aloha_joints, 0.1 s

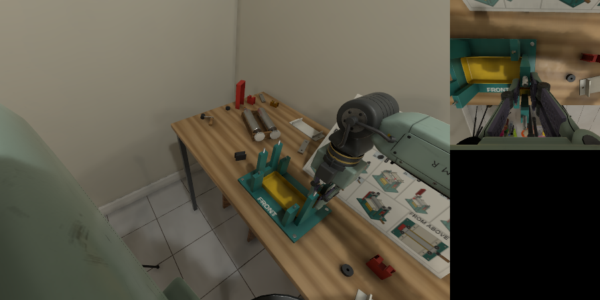R joints 58 106 -77 125 -68 92 85, 590 54 919, -2 0 -100, -26 -96 1, 19. Torso joints 619. Base. Head 41 44. Camera 218 54 1353, 55 47 -69, 65 -76 0
[1.005, 1.854, -1.340, 2.182, -1.184, 1.599, 1.480, 0.16, 0.619, 0.000, 0.000, 0.000, 0.711, 0.760]

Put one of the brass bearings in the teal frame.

[1.003, 1.828, -1.400, 2.210, -1.242, 1.559, 1.491, 0.08, 0.619, 0.000, 0.000, 0.000, 0.711, 0.760]
